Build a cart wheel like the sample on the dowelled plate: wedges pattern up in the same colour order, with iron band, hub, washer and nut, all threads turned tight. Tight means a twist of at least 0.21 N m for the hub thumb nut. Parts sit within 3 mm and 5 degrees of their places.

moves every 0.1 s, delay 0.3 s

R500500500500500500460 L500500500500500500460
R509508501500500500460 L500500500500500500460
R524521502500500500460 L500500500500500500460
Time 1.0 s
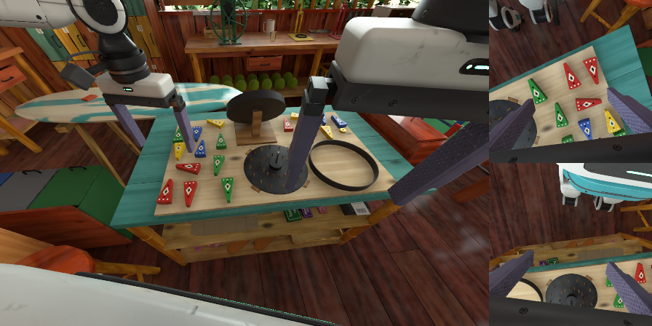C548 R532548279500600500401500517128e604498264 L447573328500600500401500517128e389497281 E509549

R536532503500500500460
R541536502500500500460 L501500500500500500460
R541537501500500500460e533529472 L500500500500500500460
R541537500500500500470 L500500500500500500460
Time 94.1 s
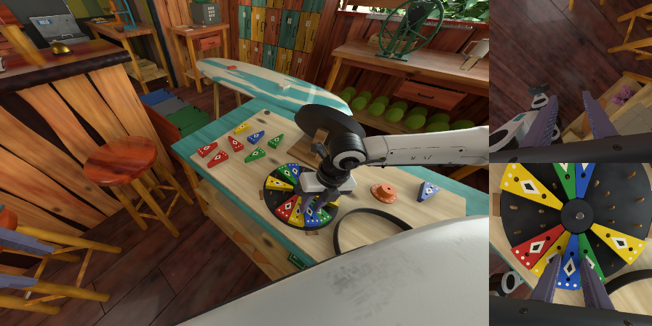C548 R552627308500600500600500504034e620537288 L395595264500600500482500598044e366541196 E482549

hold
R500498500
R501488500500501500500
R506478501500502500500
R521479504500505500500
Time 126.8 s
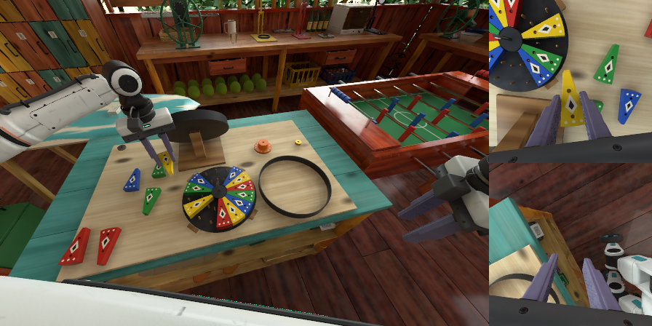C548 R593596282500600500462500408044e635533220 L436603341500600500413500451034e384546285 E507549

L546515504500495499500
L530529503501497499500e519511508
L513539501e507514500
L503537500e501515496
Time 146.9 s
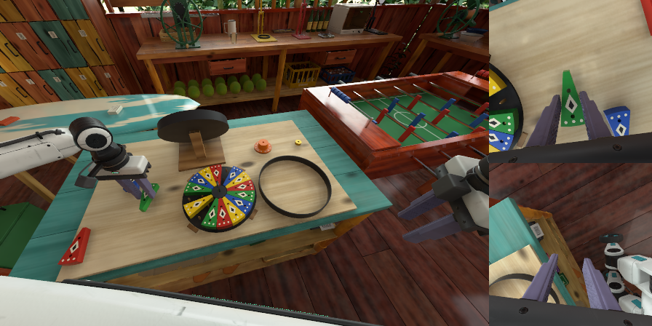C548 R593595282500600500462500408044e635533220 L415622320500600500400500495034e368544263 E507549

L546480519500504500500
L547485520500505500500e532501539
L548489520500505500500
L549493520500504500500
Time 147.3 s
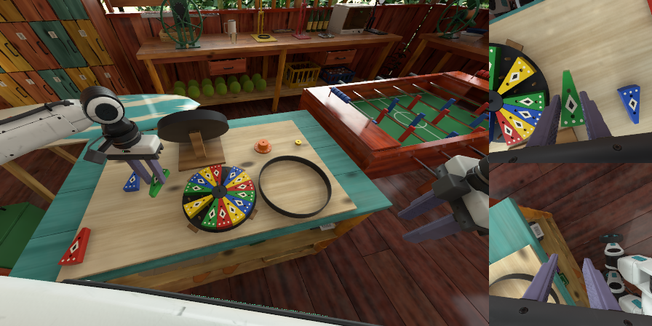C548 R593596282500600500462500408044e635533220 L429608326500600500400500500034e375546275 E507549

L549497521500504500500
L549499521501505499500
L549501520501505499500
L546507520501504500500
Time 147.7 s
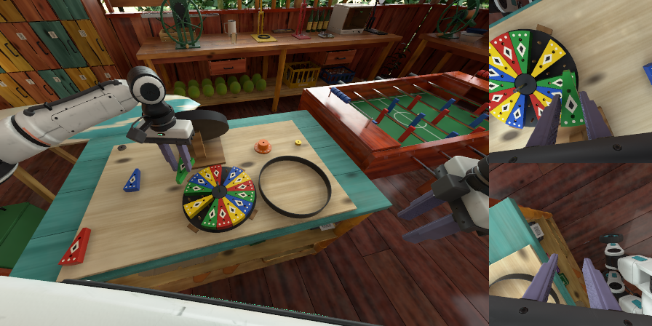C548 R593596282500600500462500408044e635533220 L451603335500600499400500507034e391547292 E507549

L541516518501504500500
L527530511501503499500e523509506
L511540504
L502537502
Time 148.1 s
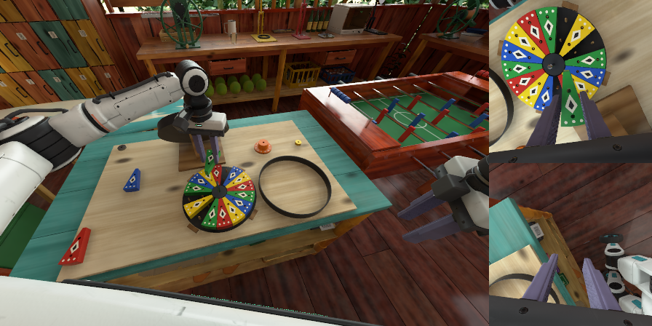C548 R593596282500600500462500408044e635533220 L472604344499600499401500514034e411548303 E507549

L500528500
L499514500
L499504500
hold
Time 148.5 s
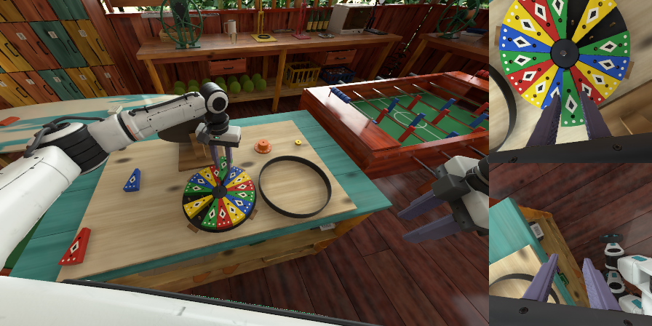C548 R593596282500600500462500408044e635533220 L479619347500600500401500516034e418553304 E507549

hold
L500502500
L500504500
L500504500
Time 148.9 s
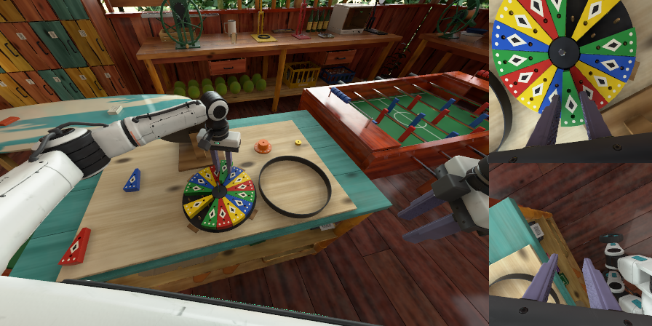C548 R593596282500600500462500408044e635533220 L479622347500600500401500516034e418555303 E507549

L500503500
L500503500
L500503499
L500503499
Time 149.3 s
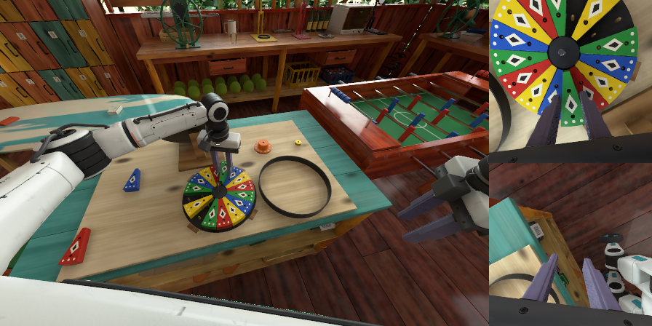C548 R593596282500600500462500408044e635533220 L479624347500600500401500516034e418556303 E507549

L500504500
L500507500
L500508500500499500511
L500506500
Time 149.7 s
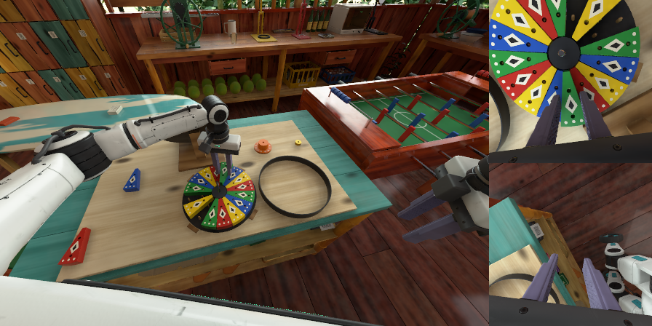C548 R593596282500600500462500408044e635533220 L479625347500600500401500516034e418556303 E507549

L500502500500500500500
hold
L500498500
L500488500
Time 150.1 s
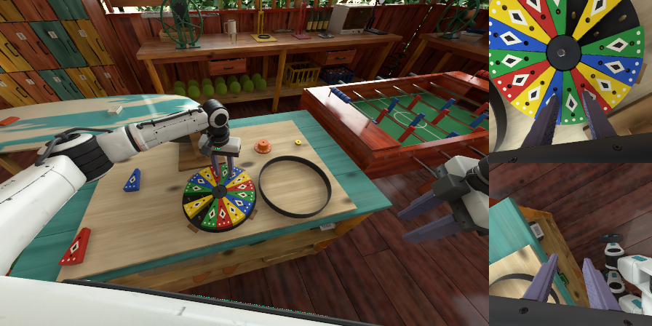C548 R593596282500600500462500408044e635533220 L479628347500600500401500515045e418558303 E507549

L500475500
L499462500
L495455500e494477504
L482459499500498500500
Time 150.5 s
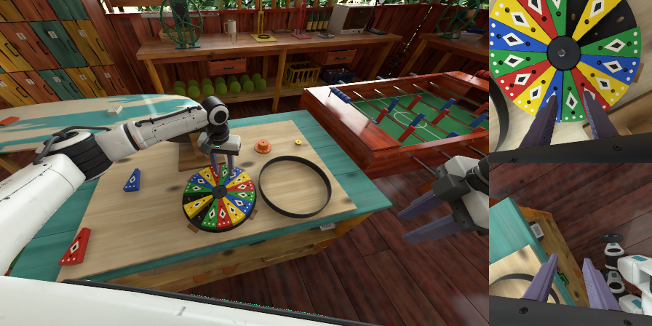C548 R593596282500600500462500408044e635533220 L479624347500600500401500515045e418557303 E507549

L467469499500496500500
L456484498499496500500
L450495498499495500500
L448501498499495501500
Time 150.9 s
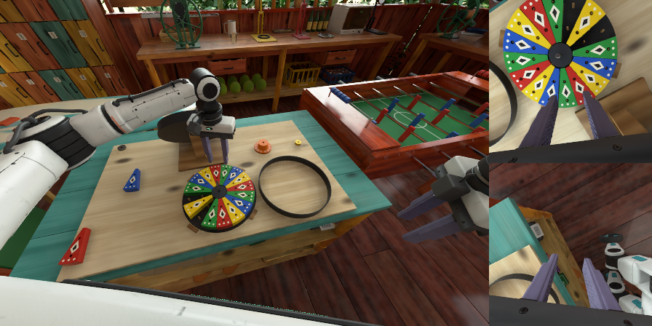C548 R593596282500600500462500408044e635533220 L473607347500600501401500513045e414549304 E507549

L449500498500495501500
L449500497500495500500
L448500498500495500500
L448500498500495500500e472493477
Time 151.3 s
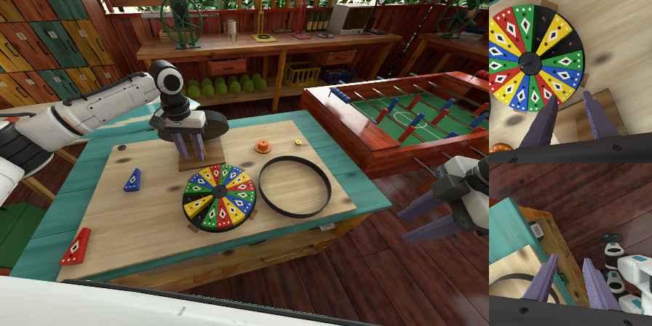C548 R593596282500600500462500408044e635533220 L452604346500600500400500506045e399547297 E507549

L448500498499495500500
L448500498500495501500
L448501498500494501500
L449501498500494500500
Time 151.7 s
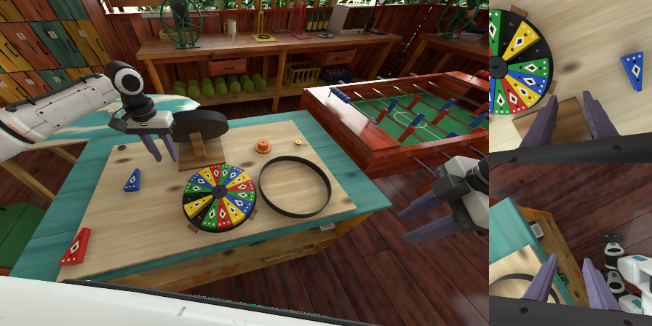C548 R593596282500600500462500408044e635533220 L429604345501600500400501499045e385546287 E507549

L449501498500495500500
L451506498500495501500
L456514498500496501500
L470527499500497500500
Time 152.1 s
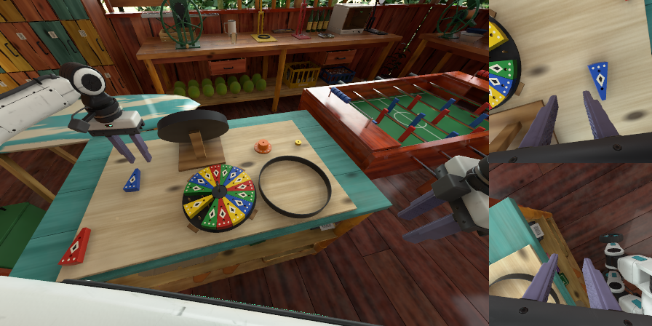C548 R593596282500600500462500408044e635533220 L406604344501600500400501490045e376544277 E507549

L484536500
L495535500e501506501
L499526500500500501500
L501513500
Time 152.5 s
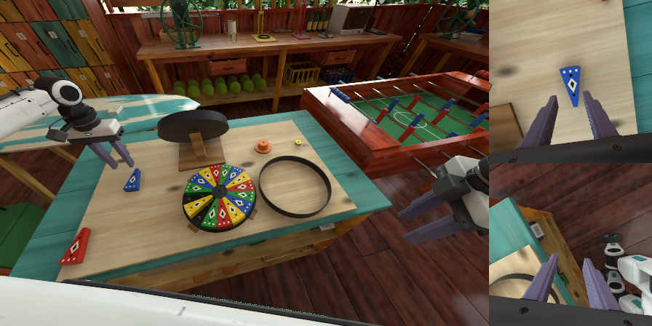C548 R593596282500600500462500408044e635533220 L390613343501600500401501485045e372544271 E507549

hold
hold
hold
L500509501
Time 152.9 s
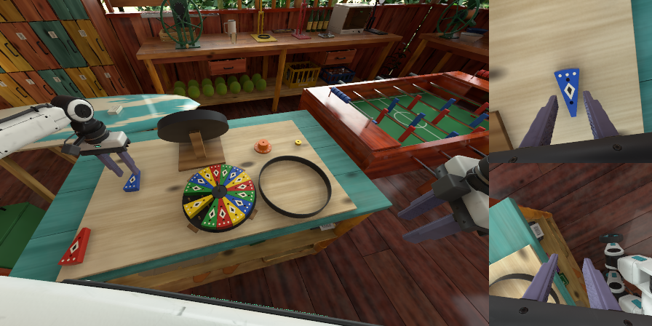C548 R593596282500600500462500408044e635533220 L389622343500600500401500485045e372546271 E507549

L500517501
L500520500
L500517500
L501510500
hold
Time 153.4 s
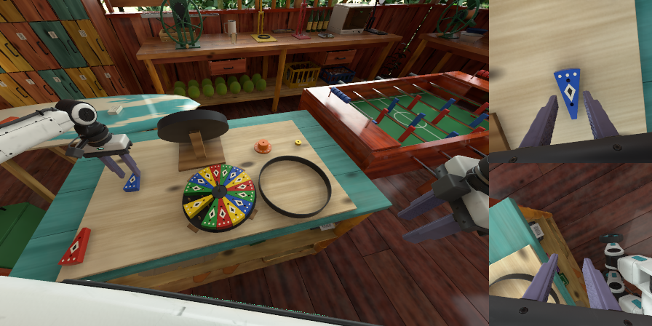C548 R593596282500600500462500408044e635533220 L390626344500600500401500485045e373548271 E507549

L500500500
L500499500500500500460
L500500500500500500460
L500500500500500500460
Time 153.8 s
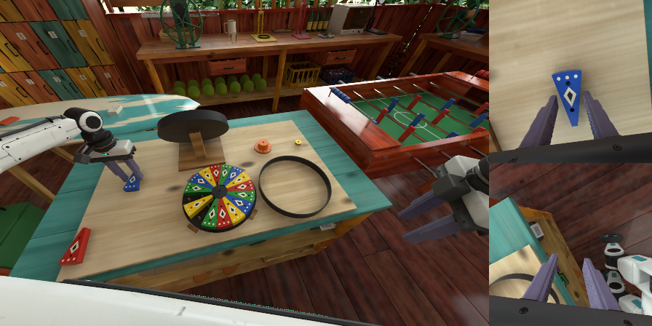C548 R593596282500600500462500408044e635533220 L390631343500600500401500485045e373549272 E507549

hold
L500500500500500500460
L500500500500500500490
L500498500500500500490
L500488500500500500490
L502476500
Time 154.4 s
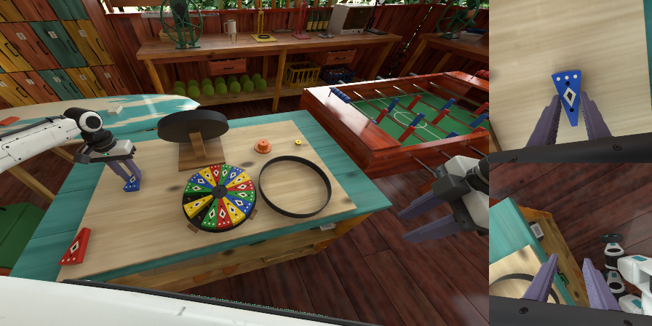C548 R593596282500600500462500408044e635533220 L390631343500600500401500485034e373549272 E507549

L510471496500503500500
L521473490500506500500
L535484484500509500500
L546495480499512500500
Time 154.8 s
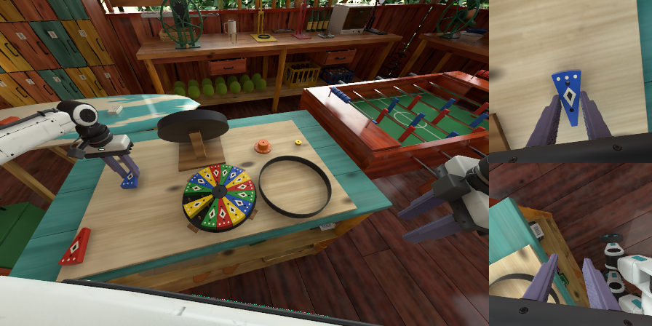C548 R593596282500600500462500408044e635533220 L391624343500600500401500485034e373548271 E507549

L550500478499513500500e503500505
L551500478499514499500
L551500479500514499500
L550501478500514499500
